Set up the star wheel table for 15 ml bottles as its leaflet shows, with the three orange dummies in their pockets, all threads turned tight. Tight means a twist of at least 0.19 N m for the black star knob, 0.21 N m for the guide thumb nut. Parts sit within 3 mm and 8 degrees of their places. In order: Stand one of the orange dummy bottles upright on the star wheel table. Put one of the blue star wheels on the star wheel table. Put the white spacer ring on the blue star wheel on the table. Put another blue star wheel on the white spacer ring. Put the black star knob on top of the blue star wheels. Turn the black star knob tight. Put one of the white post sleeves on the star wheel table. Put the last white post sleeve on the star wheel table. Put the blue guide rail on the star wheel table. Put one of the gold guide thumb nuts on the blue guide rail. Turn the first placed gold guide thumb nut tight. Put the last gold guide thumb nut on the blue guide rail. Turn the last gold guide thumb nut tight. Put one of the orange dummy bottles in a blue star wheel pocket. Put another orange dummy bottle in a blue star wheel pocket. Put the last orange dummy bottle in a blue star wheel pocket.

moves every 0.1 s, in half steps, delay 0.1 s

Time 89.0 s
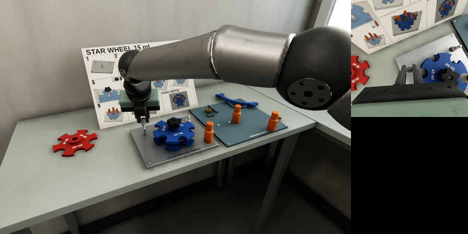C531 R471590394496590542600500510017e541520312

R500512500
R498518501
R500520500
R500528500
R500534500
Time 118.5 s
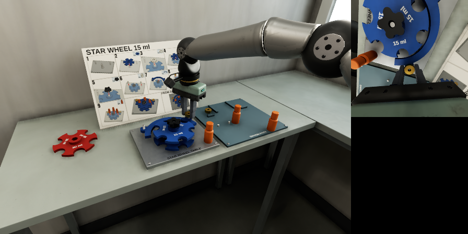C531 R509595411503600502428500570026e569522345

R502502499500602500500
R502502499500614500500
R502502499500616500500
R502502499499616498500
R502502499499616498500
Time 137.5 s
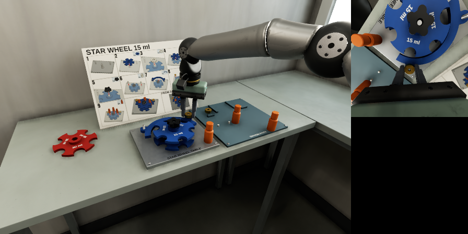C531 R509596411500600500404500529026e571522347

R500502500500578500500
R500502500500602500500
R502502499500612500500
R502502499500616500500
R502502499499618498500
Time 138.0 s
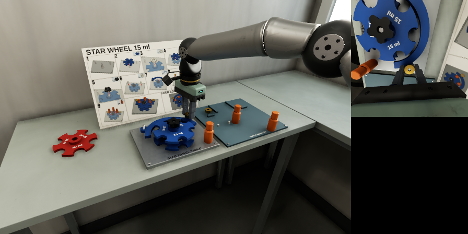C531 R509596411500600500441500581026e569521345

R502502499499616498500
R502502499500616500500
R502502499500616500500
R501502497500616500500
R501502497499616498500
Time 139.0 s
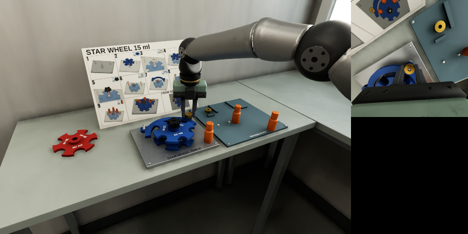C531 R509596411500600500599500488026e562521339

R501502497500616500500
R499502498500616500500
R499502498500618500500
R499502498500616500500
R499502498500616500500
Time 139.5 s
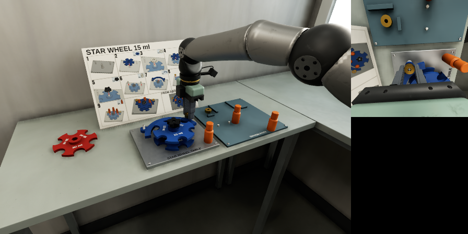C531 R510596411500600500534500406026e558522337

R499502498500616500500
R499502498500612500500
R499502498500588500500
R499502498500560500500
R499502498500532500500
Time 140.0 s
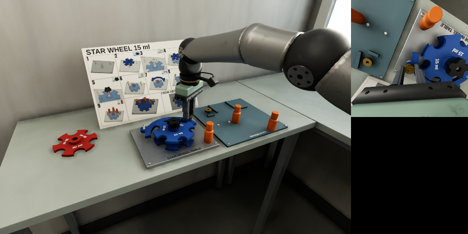C531 R510596411500600500438500421026e555523334

hold
hold
R500502500500498500511
hold
R500500500
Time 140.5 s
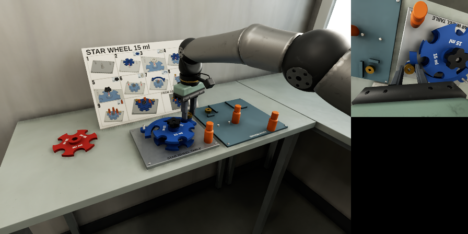C531 R509596411500600500428500431038e555524334

R500498500500500500500
R500500500500496500500
R500500500500478500500
R500500500500456500500
R501500502500428500500
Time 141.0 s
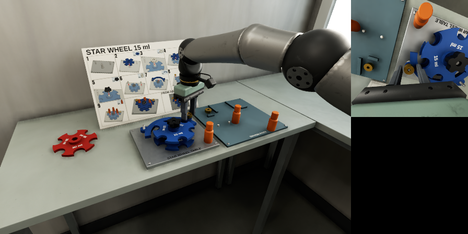C531 R509596411500600500436500423037e555524334

R500500500500404500500
R500498500500394500500
R500498500500392500500
R500500500500390500500
R500502500500390500500
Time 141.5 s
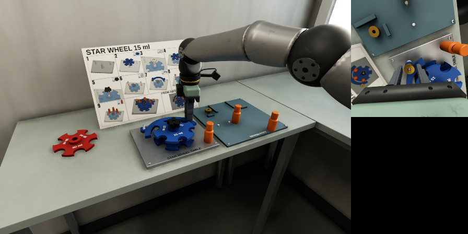C531 R509596411500600500524500403037e558522336

R500500500500392500500
R500500500500392500500
R500500500500390500500
R501500502500392500500
R500498500499392498500
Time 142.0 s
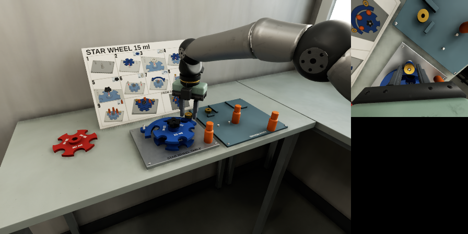C531 R509596411500600500596500471037e561521338

R500498500499392498500
R500502500500392500500
R500502500500392500500
R500500500500390500500
R500500500500390500500
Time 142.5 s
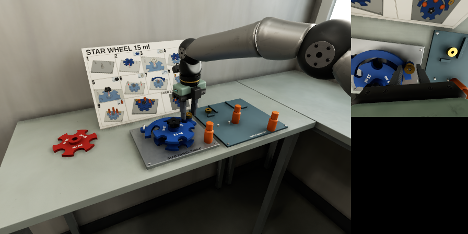C531 R509596411500600500574500567037e564521341

R502500499500392500500
R500500500500392500500
R500500500500392500500
R500500500500392500500
R500500500500390500500
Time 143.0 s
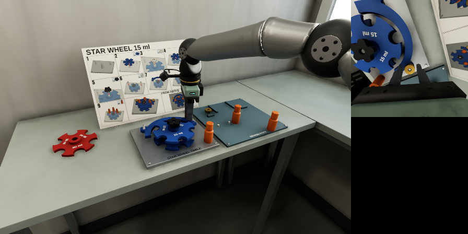C531 R509596411500600500481500598037e568521344

R500500500500390500500
R500500500500392500500
R500500500500392500500
R500500500500392500500
R500500500500396500500
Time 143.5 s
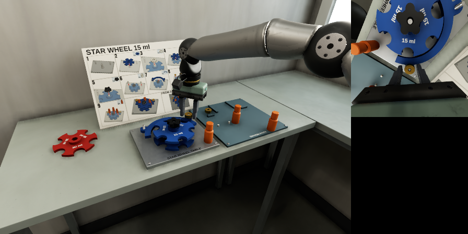C531 R509596411500600500406500533037e571522346

R500500500500416500500
R500500500500442500500
R500500500500468500500
hold
hold
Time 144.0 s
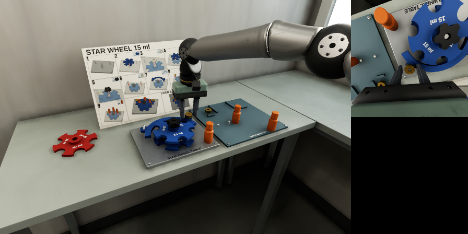C531 R509596411500600500403500476037e573523348

R500500500500502500462
hold
hold
hold
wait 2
R500500500500520500500
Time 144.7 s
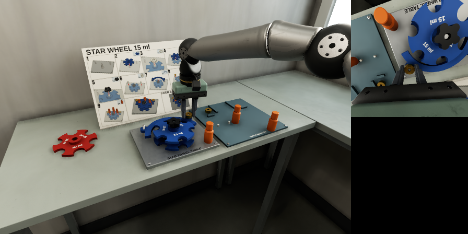C531 R509596411500600500403500477026e573523348

R500500500500546500500
R500500500500576500500
R500500500500598500500
R500500500500606500500
R500500500500608500500
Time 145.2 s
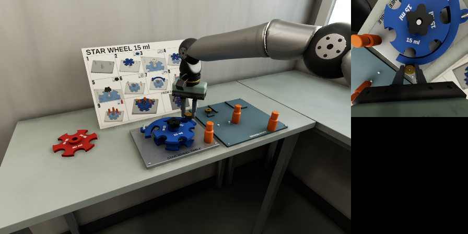C531 R509596411500600500408500539026e571522347

R500500500502610499500
R502500499502610499500
R502500499500610500500
R502500499500610500500
R502500499499608498500
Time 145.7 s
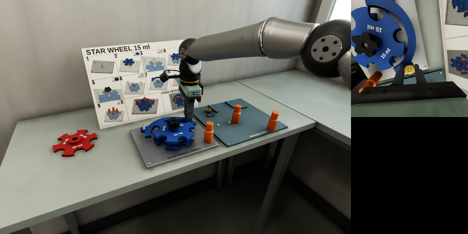C531 R509596411500600500487500599026e568521344

R502500499499608498500
R502500499500610500500
R501500497500610500500
R501500497500610500500
R501500497500610500500
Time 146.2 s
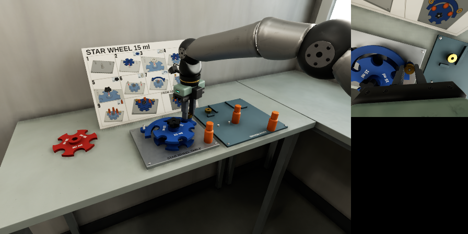C531 R509596411500600501572500570026e565521341

R501500497498610501500
R501500497498608501500
R501500497498608501500
R501500497500610500500
R501500497500610500500
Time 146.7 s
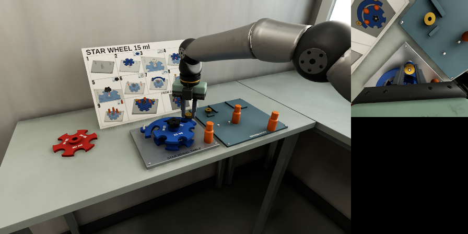C531 R509596411500600500593500464026e561521339

R499500498500610500500
R499500498498610501500
R499500498500604500500
R499500498500584500500
R502500499500564500500
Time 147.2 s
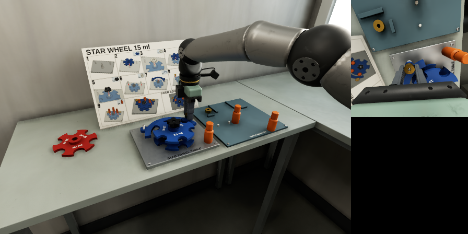C531 R509596411500600500521500402027e558522336

R502500499500544500500
R501500497500528500500
R499500498500514500500
hold
hold
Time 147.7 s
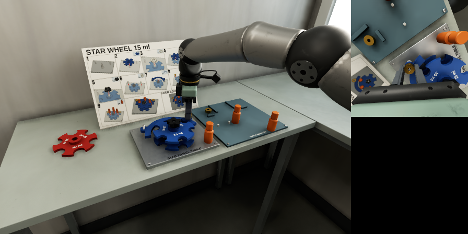C531 R509596411500600501491501400026e557522335

R501500497498500501511
hold
hold
hold
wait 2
R501488502
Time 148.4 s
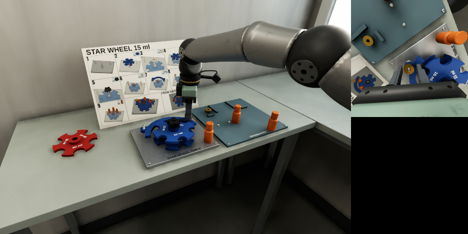C531 R509596411500600500491500400037e557522335

R502474504501498497508
R510462510501484493500
R520462521500466488500
R532480533500452484500
R535498540503444480500
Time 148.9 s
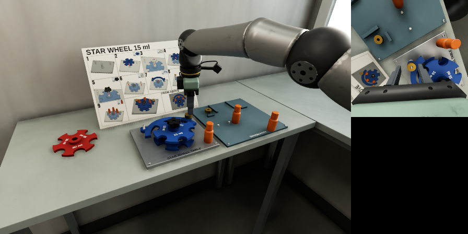C531 R511590413503600500500500400045e558524337

R536508542506440481500
R539506543507440480500
R539506543510440481500
R536508542511440483500
R536506542515440485500
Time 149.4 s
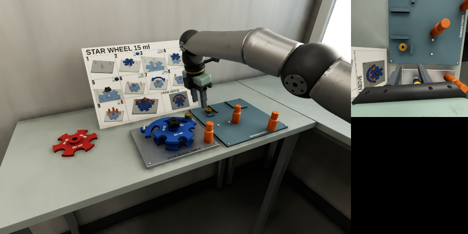C531 R522590425519597513556500417045e559529341

R536506542516440487500
R533510539517442489500
R528516535516450491500
R519524522511470494500
R507526508504488498500
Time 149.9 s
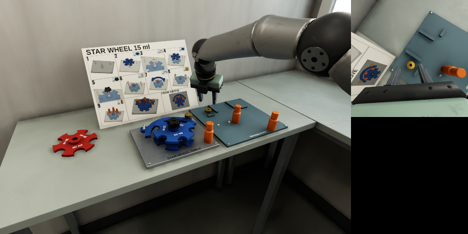C531 R531593436517591537591500458045e561517336

R500518500
R500506500
hold
hold
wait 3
R502512499
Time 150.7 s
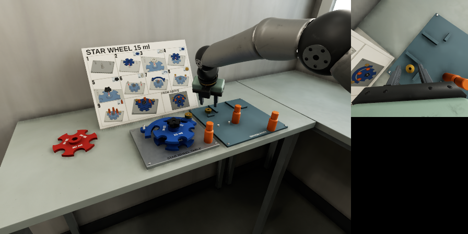C531 R532596437515591539593500463045e561517336

R503524501
R501530502
R500528500
R501520497
R500512500
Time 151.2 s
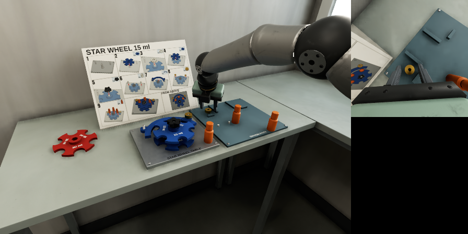C531 R532602437516591539593500463045e560519337

hold
hold
R500500500500500500460
R500500500500500500460
R500500500500500500471
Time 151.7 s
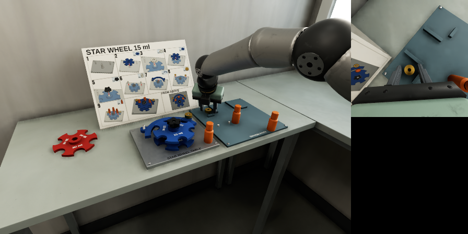C531 R532604437516591539593500463028e560520337

hold
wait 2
R499484498
R496464497
R484438488500498500500
R466426475500494500500
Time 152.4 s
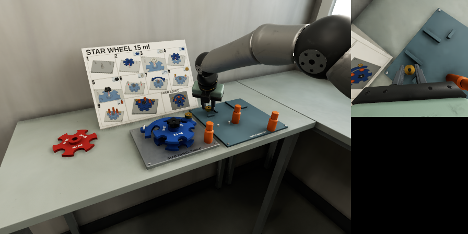C531 R532600437515591539593500463027e560518336

R440440460500490500500
R421466447500488500500
R411488441499486498500
R410494440500486500500
R410498440500486500500
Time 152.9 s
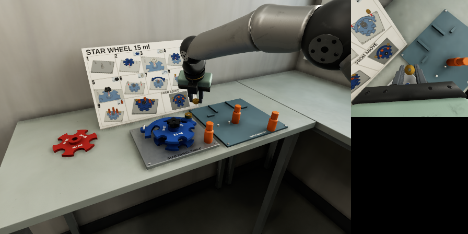C531 R515587425512591541596500472027e556513328

R410498440500486500500
R410498440500486500500
R410498440500484500500
R409498438500484500500
R411498441500486500500
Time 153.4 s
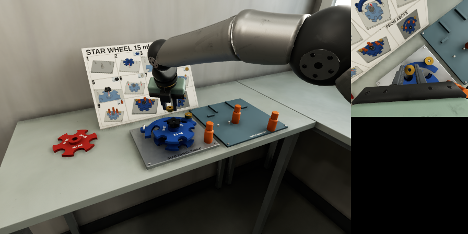C531 R490587408506591542599500486027e548516319

R420502445500488500500
R432506455501488502500
R459514475
R484522491
R497516499
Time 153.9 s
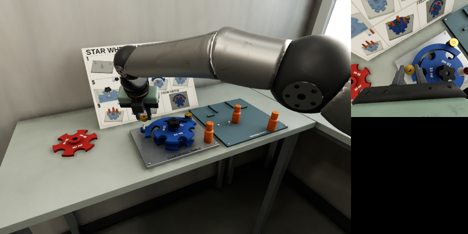C531 R471588395501590543600500497027e541523315

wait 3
R500500500
hold
hold
R500506500
R502512499
R502514499
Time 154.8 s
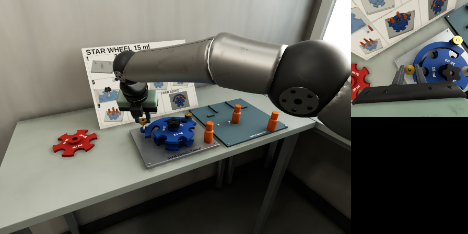C531 R471591395501590543600500497027e540524315

R500512500
R500516500
R500512500
R502506499
hold
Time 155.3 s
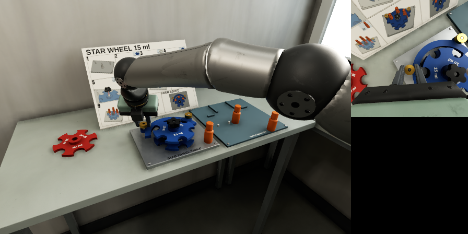C531 R471594395501590543600500497027e540525315

hold
R502504499499516498500
R503502501499532498500
R503502501500536500500
R503502501500534500500
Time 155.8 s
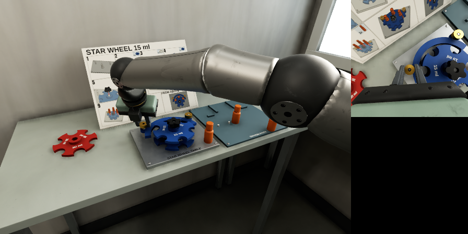C531 R471594395507590542599500485026e539531316

R503502501500522500500
hold
hold
R500502500500502500511
hold
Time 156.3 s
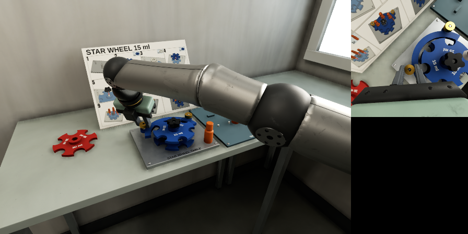C531 R471594395513590541595500470026e538541319

hold
hold
R501500502500496500500
R499500503500478500500
R497498499498456501500
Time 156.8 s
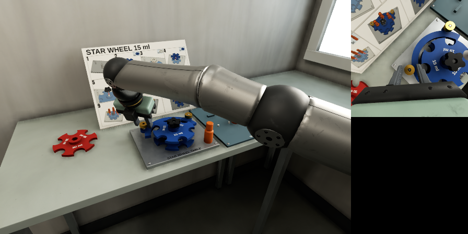C531 R471594395513590541595500470037e538541319

R498498496497432499500
R499500498495416496500
R499500498496410493500
R499500498495408491500
R499500498496406489500
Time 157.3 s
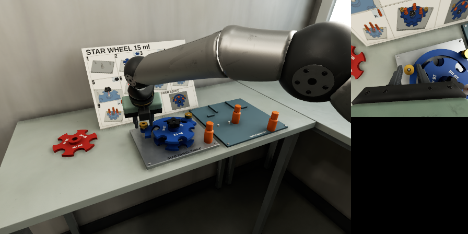C531 R471594395489592539594497534037e545518317

R500500500497406486500
R499500498498406483500
R499500498498406480500
R500500500502406478500
R502502499504406478500
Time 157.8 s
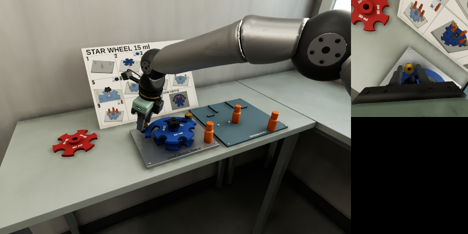C531 R470594394476595519532489594037e554518330

R502502499507404476500
R502502499510404476500
R499502498511406478500
R500500500513406482500
R500500500513406486500
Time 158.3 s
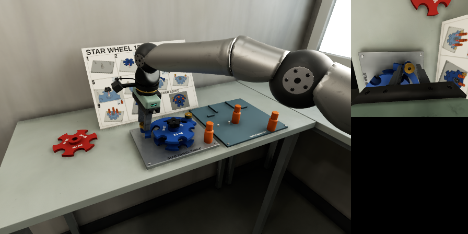C531 R471594394486599508444485581037e551534334

R500498500512404489500
R500502500511404492500
R500502500511408492500
R500498500510424493500
R497500499506446494463
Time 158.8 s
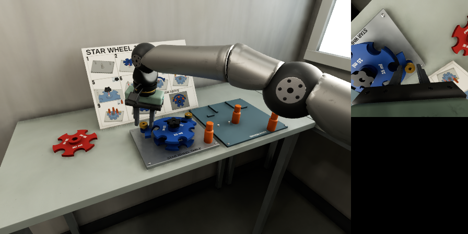C531 R471594394489599509401488505037e550537334

R500500500504470498500
hold
hold
R503500501498506501500
R503500501496524502500
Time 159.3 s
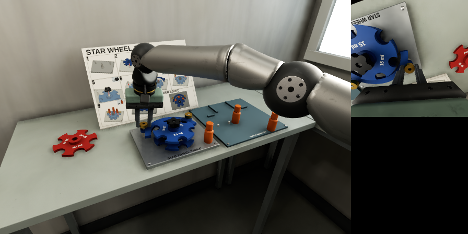C531 R470594394489599509403491478027e550536334

R503500501496546505500
R502500499490578507500
R502500499486604512500
R500500500486614512500
R501500502486618512500
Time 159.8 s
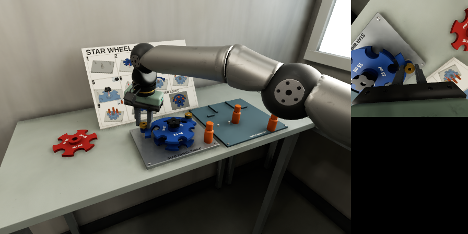C531 R471595394489599509406487532027e549537334

R501500502488618511500
R501500502488616511500
R501500502488616511500
R501500502488616511500
R501498502488616511500
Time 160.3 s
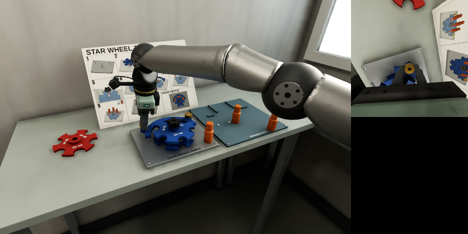C531 R471595394489599509488490599027e549536333

R501498502488616511500
R501498502488614511500
R501498502488614511500
R501498502486616512500
R501498502484616513500
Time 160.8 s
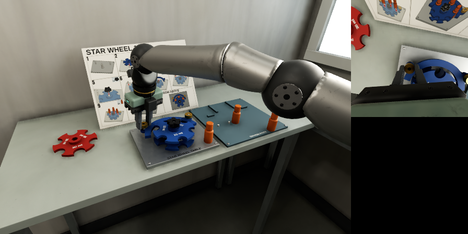C531 R471595394490599510583503556027e548535331

R501500502485616515500
R502500504487616514500
R502500504486616512500
R502500504488616511500
R502500504488616511500
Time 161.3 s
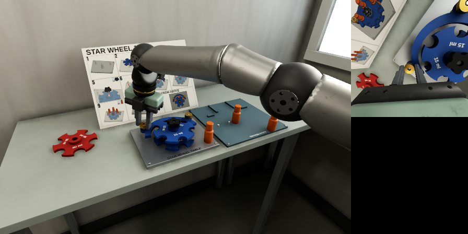C531 R470595394489599509586514451027e547536331

R502500504488614511500
R502500504488614511500
R503500501489612508500
R503500501490588507500
R503500501494560506500
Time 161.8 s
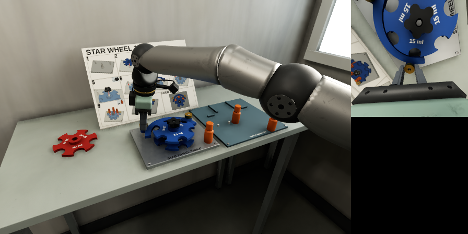C531 R470595394489599509496509400027e546536330

R503500501496532502500
hold
hold
R503500501500500500511
hold
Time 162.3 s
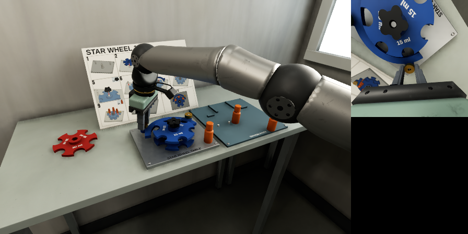C531 R470595394489599509468505405026e546536329

hold
hold
R500498500502496499500
R500500500504478498500
R498500501504454495500
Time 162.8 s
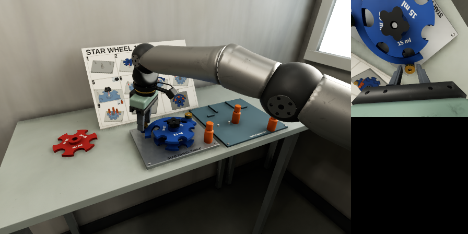C531 R471595394489599509468505405037e546535329

R500500500508424493500
R500502500511400492500
R500498500512388489500
R500500500514384488500
R500502500512384489500
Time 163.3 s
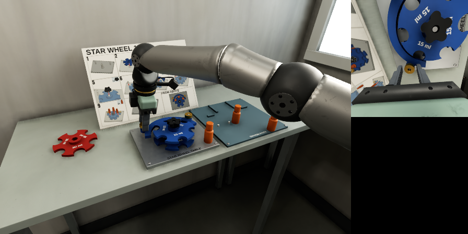C531 R471595394489599509543513411037e546537330

R499498498513384491500
R501502502512386489500
R502498499514386488500
R500502500512384489500
R500500500513384491500
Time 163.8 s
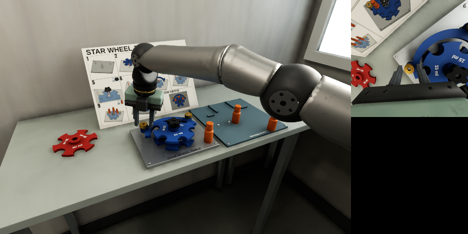C531 R471595394489599509599511499037e547536331

R501500502513386491500
R499498498512386489500
R500500500514384488500
R502502499515384490500
R500498500513386491500
